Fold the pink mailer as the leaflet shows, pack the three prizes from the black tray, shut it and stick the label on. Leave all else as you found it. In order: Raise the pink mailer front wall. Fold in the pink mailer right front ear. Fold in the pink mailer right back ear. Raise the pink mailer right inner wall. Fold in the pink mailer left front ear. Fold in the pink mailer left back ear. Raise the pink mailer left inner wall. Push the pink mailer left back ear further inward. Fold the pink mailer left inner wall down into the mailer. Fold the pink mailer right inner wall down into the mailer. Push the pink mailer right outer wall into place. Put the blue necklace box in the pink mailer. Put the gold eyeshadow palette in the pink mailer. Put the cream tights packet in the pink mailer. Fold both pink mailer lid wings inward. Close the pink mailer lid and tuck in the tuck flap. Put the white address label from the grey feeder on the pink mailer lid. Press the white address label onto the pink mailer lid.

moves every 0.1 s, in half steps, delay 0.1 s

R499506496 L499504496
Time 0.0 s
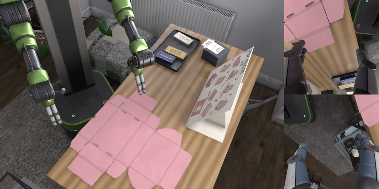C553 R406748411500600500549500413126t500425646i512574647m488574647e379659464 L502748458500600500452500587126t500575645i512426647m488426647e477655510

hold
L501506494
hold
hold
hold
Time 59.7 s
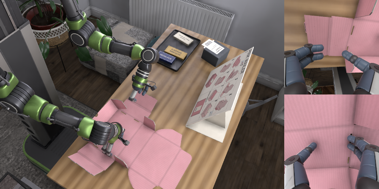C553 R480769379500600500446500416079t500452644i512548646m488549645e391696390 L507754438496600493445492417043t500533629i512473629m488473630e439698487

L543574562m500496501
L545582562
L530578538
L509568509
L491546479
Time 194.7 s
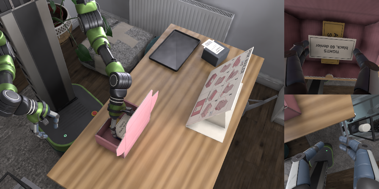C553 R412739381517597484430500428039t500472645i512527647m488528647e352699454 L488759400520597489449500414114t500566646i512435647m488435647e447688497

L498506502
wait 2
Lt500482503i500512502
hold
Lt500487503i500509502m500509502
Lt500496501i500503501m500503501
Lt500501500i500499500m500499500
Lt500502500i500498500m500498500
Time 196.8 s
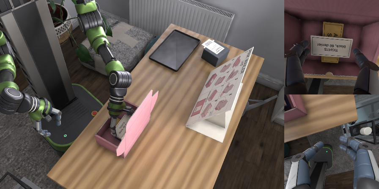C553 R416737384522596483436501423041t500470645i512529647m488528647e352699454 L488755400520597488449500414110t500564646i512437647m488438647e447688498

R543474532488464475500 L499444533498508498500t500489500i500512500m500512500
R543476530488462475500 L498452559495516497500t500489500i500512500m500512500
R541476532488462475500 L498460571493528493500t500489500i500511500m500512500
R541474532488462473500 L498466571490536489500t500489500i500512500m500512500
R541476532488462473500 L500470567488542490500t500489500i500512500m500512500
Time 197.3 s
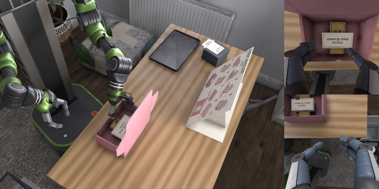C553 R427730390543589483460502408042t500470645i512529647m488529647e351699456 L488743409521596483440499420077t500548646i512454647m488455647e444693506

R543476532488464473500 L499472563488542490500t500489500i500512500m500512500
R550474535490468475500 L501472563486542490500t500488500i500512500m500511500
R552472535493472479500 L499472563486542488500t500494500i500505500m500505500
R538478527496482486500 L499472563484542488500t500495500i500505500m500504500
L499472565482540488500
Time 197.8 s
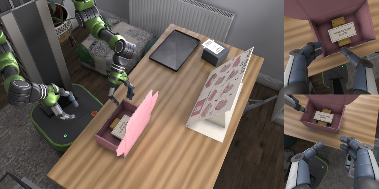C553 R438724398562578490485500401042t500470645i512529647m488529647e352699456 L488736423521592466417498444048t500534646i512468647m488469647e440697519

L499472565480540491500t500492498i500506499m500506499
L499470565480540491500t500496499i500503499m500502499
L499470565478538489500t500499500i500500499m500501500
L502470566476536489500i500498501m500498501
L501468575479530493500i500498501
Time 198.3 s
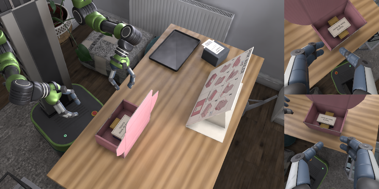C553 R439723399564577491487500401042t500470645i512529647m488529647e352699455 L488729437515583446404499472040t500529645i512472646m488472646e435699529

L499464577483524494500
L498474557490514497500
L498488531496506499500
hold
hold
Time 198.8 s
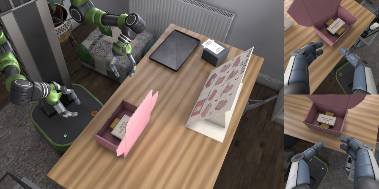C553 R439723399564577491487500401042t500470645i512529647m488529647e352699455 L488723449509576436401500486042t500530645i512470647m488470647e431699534

hold
R498496502 L498496500
R498482502e502482498 L498484500e504482497
R498466502e502464498 L498466500e504464497
R498456500e502450498 L498454502e502450498
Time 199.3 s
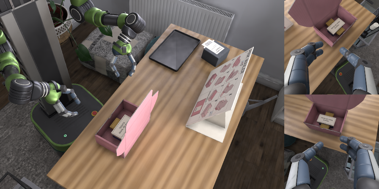C553 R439720399564577491487500401042t500470645i512529647m488529647e352697455 L488720448509577436401500485042t500530645i512470647m488470647e431697534

R498458500e502452498 L498458502e502452498
R498472502e502466498 L498472502e502466498
hold
hold
hold
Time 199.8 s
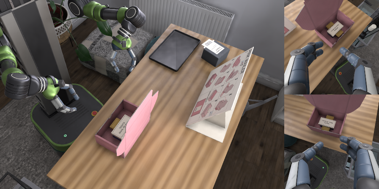C553 R439714399564577491487500401042t500470645i512529647m488529647e352690455 L488714449509577436401500485042t500530645i512470647m488470647e431690534

hold
B506495505
R498500500 B515487513
L499502496 B526479523
B536472530
B543466536
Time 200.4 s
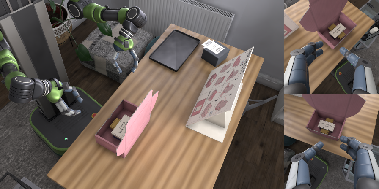C553 R445713393564576494491499400042t500470645i512529647m488529647e355690446 L492713446513576436402500480042t500530645i512470647m488470647e431690529

B547463539
B548463541
B546464539
B541468536
B534473530
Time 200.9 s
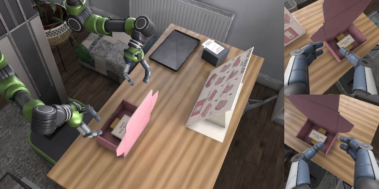C553 R468714371564577504506500400042t500470645i512529647m488529647e370690413 L507714430522577440406500466042t500530645i512470647m488470647e433690505

B525480522
B515488513
hold
hold
hold
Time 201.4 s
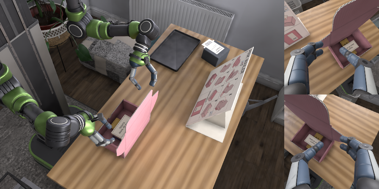C553 R478714365564577508512500401042t500470645i512529647m488529647e379690399 L513714426525577441408500461042t500530645i512470647m488470647e435690495

hold
hold
hold
hold
hold
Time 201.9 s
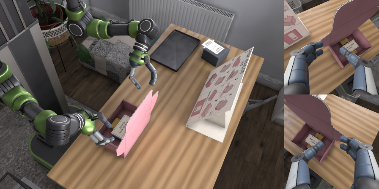C553 R478714366564577508512500401042t500470645i512529647m488529647e379690398 L513714426525577441408500461042t500530645i512470647m488470647e436690495

hold
hold
hold
hold
R520502487 L520502487
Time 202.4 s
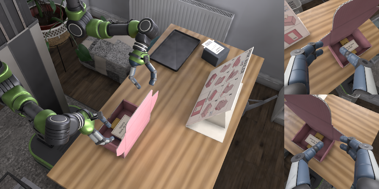C553 R478714366564577508512500401042t500470645i512529647m488529647e379690399 L513714427525577441408500461042t500530645i512470647m488470647e435690495

R539502476 L539502474
R554502468 L554502466
R554502468 L554502466
R537500476 L537502476
L517500489
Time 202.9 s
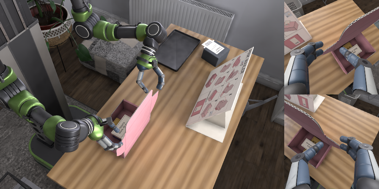C553 R487714360564577508512500401042t500470645i512529647m488529647e387689393 L522714421525577441408500461042t500530645i512470647m488470647e444689492

hold
hold
hold
R501524504 L497524496
R505546505 L497546492
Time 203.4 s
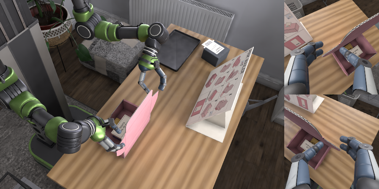C553 R488714360564577508512500401042t500470645i512529647m488529647e388689391 L523714420525576441408500461042t500530645i512470647m488470647e446689491

R509562507 L495560491
R507558509500502500500 L495558491500498500500
R500538514500512502500 L485540494502488502500
R489516522499524504500 L475518498504476501500
R484502527499534504500 L468502501504468501500
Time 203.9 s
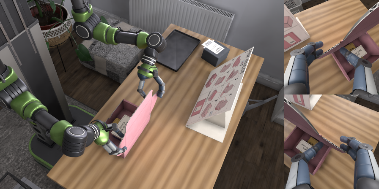C553 R489725362563578504506500400042t500470645i512529647m488529647e386690394 L521725418528578444411500455043t500530645i512470647m488470647e442690492

R480496529499536504500 L466496501504464501500
R485496524500536502500 L472496500502464502500m500501499
R493498519500534500500 L479498497500464500500
R498502516502534500500 L485500494500466500500
R500502514500534500500 L487502494500466500500
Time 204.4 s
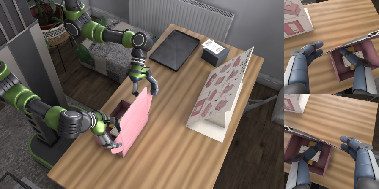C553 R487724366560579488481500402043t500470645i512529647m488531647e377690400 L516724418540579454424500435043t500530645i512470647m488469647e433690496

R498502516500534498500m500497500 L487502494498466500500m500503500
R498502516500534498500t500500501m500495499 L485502492498466500500m500505500
R499502518500538500500 L484502490500462498500t500501500
R501502520500542500500m500494499 L484502486500458498500m500507499
R505502521500546500500m500493499 L484502486500456500500m500508499
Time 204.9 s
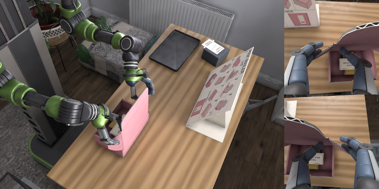C553 R486724369554579472455499411043t500470646i512529647m488533647e370690404 L514724417551579467445501417044t500530645i512470647m488467647e426690500

R505502521500544498500t500499500 L484500484498456500500m500509499
R507500523500538498500m500492499 L484500484498462500500m500509499
R507500521502532498500t500498500m500492499 L483500482498468498500m500509499
R509500521502528498500m500492498 L485502482498472498500t500502501
R509502521500526498500t500498500m500492498 L487502482498474500500m500508499
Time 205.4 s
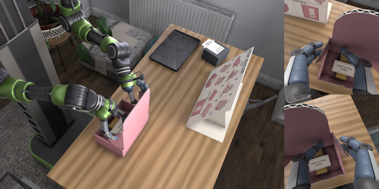C553 R488724373543579457430500429042t500471646i512529647m488530647e367690403 L511724413560579484473500404042t500530645i512470647m488471647e425690503

R513502522500524500500 L487502478500474500500
R516502524500522500500t500497500 L486502474500476500500m500506498
R513500518500516500500 L489502479
R506502511 Lt500502500m500505498
Rm500495499 Lm500504499
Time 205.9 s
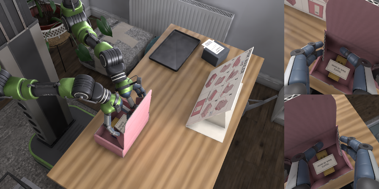C553 R490724377537579451420500439042t500470645i512529647m488528646e370690401 L509724410561579492487500401042t500530646i512470647m488473646e427690502

Lm500503499
hold
Rt500503500i500496500m500498500 Lt500496500i500505500m500502500
R498502502500498500500t500504500i500495500m500500501 Lt500494500m500500501
R496502503t500505500i500495500m500501500 L496502503500502500500i500506500
R494502501500496500500t500505500i500500499 L497502505500504500500t500494500i500500499
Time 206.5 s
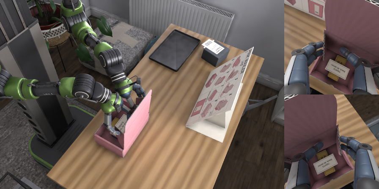C553 R490724377537579451420500439039t500472645i512527647m488529647e370690401 L509724409561579492487500401038t500527646i512472647m488472647e428690502

R492502501500496500500t500504500i500500499 L495502507500506500500t500494499i500500499
R492502501500494500500t500504500 L495502507500506500500t500494499m500501499
R492502503t500504500m500499500 Lt500494500m500501499
R492502501500496500500t500504500i500499500m500499500 L495502505500504500500
R492502501500496500500t500504500i500500501m500499500 L495502505500506500500t500496501m500501500
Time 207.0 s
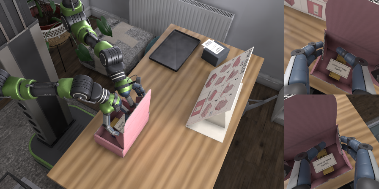C553 R489724377539579452422500437035t500477645i512529647m488531647e368690401 L508724410561579490484500401032t500520645i512472647m488471647e427690503

R492502501500494500500t500504500i500499500m500499500 L495502507500506500500t500495500
R494502503500494500500t500504500i500499500m500499500 L495502507500506500500t500494500i500501500
R494502503t500504501 Lt500494500
R494502501500496498500t500504501 L497502505500504500500t500494500i500501500
R492502501500496498500t500505500 L497502505500504500500t500494500
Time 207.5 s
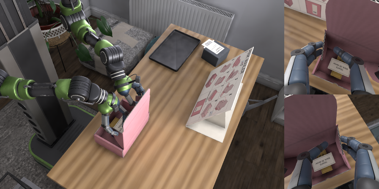C553 R488725377540579454425500434030t500483645i512529647m488531647e367690402 L508725411560579488480500402025t500512646i512471647m488470647e426690504

R492502501500494500500t500506500 L495502505500506500500
R492502501t500506500 L495502505t500493496i500507499m500508498
R492502501500496500500t500506500 L495502505500504500500t500486491i500514496m500515495
Rt500501499 L497502505t500481488i500519495m500520494
R496502503500498500500t500508495i500492498m500491498 Lt500486491i500515495
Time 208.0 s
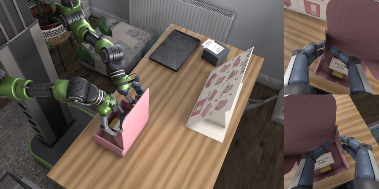C553 R487725377542579455427500432022t500491646i512529647m488532647e365690402 L507725412560579486476500403010t500502642i512475646m488475646e425690505

Rt500515491i500485496m500485496 Lt500491495i500513496m500512497
Rt500520488i500480494m500480494 Li500513496m500512497
Rt500514492m500485496 Lt500491496
R500500502t500509496i500484495m500489497 Lt500490495m500512496
L496500501498502500500i500514496m500513496
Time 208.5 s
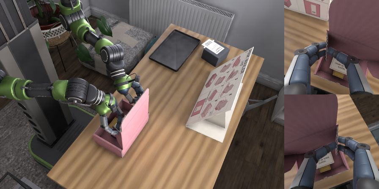C553 R486725377542579455428500431000t500505638i512522645m488520644e365689402 L507725413560579486476501403000t500496639i512481645m488481645e424690505

Rm500489497 Lt500489494
Rt500509495i500484495m500488497 Li500515495
Rt500510495 Lm500514495
R493504507499496496500 L490506503498502498500
R468520517500488486500i500483495m500487496 L470520518489512494500
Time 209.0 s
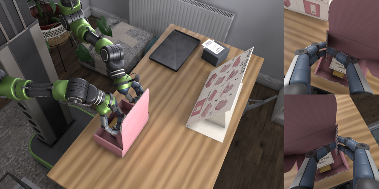C553 R486725377542579455428500431000t500505639i512521646m488520645e365690402 L507725413559579485475500403000t500495640i512480646m488481645e424690505

R444536528500478476500t500511493i500482494 L450536532480524489500
R428552535500472472500 L435552542476530485500
R430562534500470470500 L437562541473530484500
R440570529493474469500 L447570538475526479500t500489493i500517495
R448576520489476467500 L459576536478524475500
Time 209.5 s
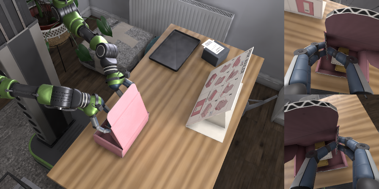C553 R474732384563568464442511419000t500505640i512522646m488520646e345684407 L496732420562569463458489410000t500496640i512479645m488482645e409685520

R455582513485478470500 L468582533480522471500
R463582507485480470500 L476582528482520472500
R476560503489486477500 L485560520485514480500
Ri500484496
Lt500487492i500514496
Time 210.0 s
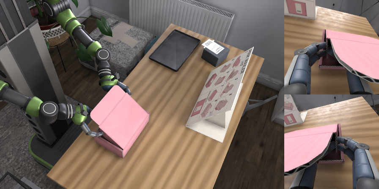C553 R466746386580550467455513411000t500504641i512520645m488520646e341682412 L490746425568551446444487418000t500496641i512481645m488482645e404683520

Rt500513492i500486497m500486495
R500506500
R500502500500500500500
hold
hold
hold
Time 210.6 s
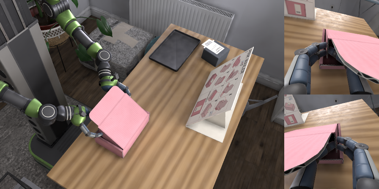C553 R466747386581548467456512411000t500504641i512519645m488520646e341682412 L490747426568548445443487419000t500497641i512481645m488482645e403683520

R500502500500500500500 Lt500486491i500513497
Rt500514491i500487496
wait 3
Rt500507495i500494498m500493497
Rt500499500i500499500m500499500
Rt500498500i500501500m500502500
Rt500497500i500502500m500503500
Rt500497500i500504500m500504500
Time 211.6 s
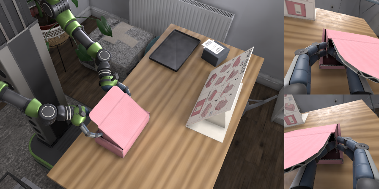C553 R466747386581548466456512411001t500502641i512520646m488521646e341682412 L490747426568549445443487419000t500497641i512481645m488482645e403683520

Rt500487502i500508500m500508500
Rt500475503i500519500m500518500
Rt500470503i500520500m500523499 Lt500485490i500512497
R500504500t500476502i500512500m500513500
Rt500485501i500502500m500502500
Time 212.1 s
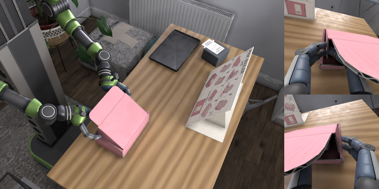C553 R466747386581548467456512411040t500480644i512536646m488538646e341682412 L490747426568549445443487419000t500497641i512481645m488482645e403683520

Ri500496501m500494501
Ri500493501m500492501
Rm500493500
hold
R500504500i500499500
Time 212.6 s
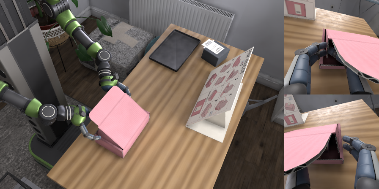C553 R466747386581548467456512411053t500465645i512535647m488536647e341682412 L490747426568549445443487419000t500497641i512481645m488482645e403683520

R500506500502498502500
R496504503
R492500503
R481492509
R469484513
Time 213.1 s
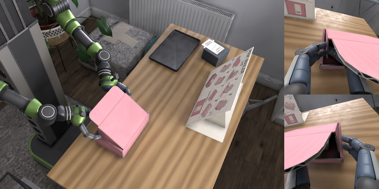C553 R465747386581549468457513411052t500465645i512534647m488534646e341682413 L490747426568549445443487419000t500497641i512481645m488482645e403683520

R448474518
R425460523
R417454524507500503500
R428456519518502510500
R450458515525502519500
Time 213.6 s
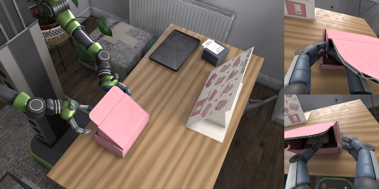C553 R453740391581550468457513411052t500465645i512534647m488534646e328675417 L490747426568549445443487419000t500497641i512481645m488481645e403683520

R468458515530502526500 Lt500484489i500511497m500514495
R480454517529500530500
R486450518527498532500
R497448521524496537500
R507448521520494540500
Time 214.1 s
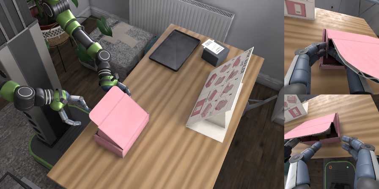C553 R445729395569569480453523415052t500465645i512534647m488534646e323670425 L490747426568549445443487419000t500496641i512481645m488481645e403683520

R524454523514494542500
R538466523510496543500
R550478521506502544500
R553490519504510542500
R559496518501516536500
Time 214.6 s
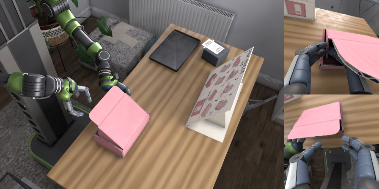C553 R451720401542590490448515416052t500465645i512534647m488534646e337681408 L490747426568549445443487419000t500496641i512481645m488481646e403683520

R568500520500518530500
R561510519501514520500
R538530513502508512500
R513536504
R500526500
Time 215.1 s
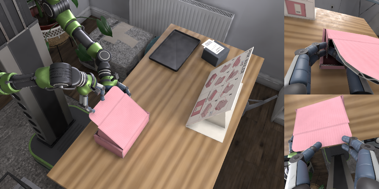C553 R462722404524596488439505421052t500465645i512534647m488534646e353687402 L490747426568549445443487419000t500496641i512481645m488481646e403683520

hold
Li500510498m500515494
hold
Rm500501501
Lt500492494i500505499m500508497
Lt500499500i500501500m500501500
Rm500501501 Lt500502500i500499500m500499500
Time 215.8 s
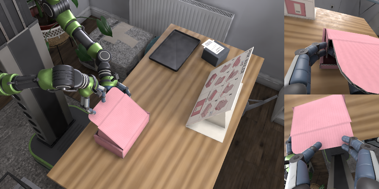C553 R462724404523597488438505422051t500465645i512534647m488534646e354687402 L490747426568549445443487419000t500496641i512481645m488481646e404683520

Lt500503500i500497500m500497500
Lt500504500i500496500m500497500
Lt500514502i500491500m500492500
Lt500528504i500483501m500482500
R500504500 Lt500527503i500483501m500477499
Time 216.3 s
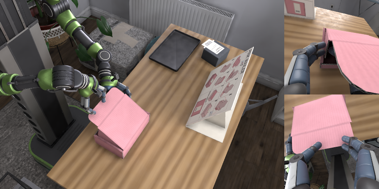C553 R462724404523597488438505422052t500465645i512534647m488534647e354687402 L490747426567549445443487419010t500503642i512476646m488475646e403683519

Lt500523502i500489501m500487500
Li500498500m500498500
Li500503500m500506501
Lt500503500i500505500m500508500
Lt500502500
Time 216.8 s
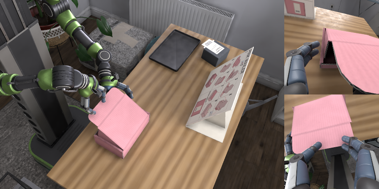C553 R462724404523597488438505422052t500465645i512534647m488534647e354687402 L490747426567549445443487419055t500534645i512463647m488461647e403683519

L498502500m500504500
L496500503
L491496505
L484492512
L473484520
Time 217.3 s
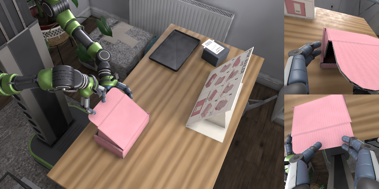C553 R462724404523597488438505422052t500465645i512534647m488534647e354687402 L489747426567549445443487419052t500535645i512466647m488466647e403683520

L459470536
L439454553
L435438568503494504500
L444426575506484511500
Rm500501500 L469420563509478521500
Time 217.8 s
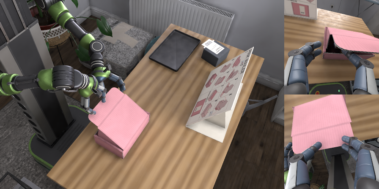C553 R462724404523597488438505422052t500465645i512534647m488534647e354687402 L479739435567550445444487418052t500535645i512466647m488466647e392676529

L496420539510480527500
L518430510513488531500
L530450484515500534500
L536470467518510538500
L539484460518516540500
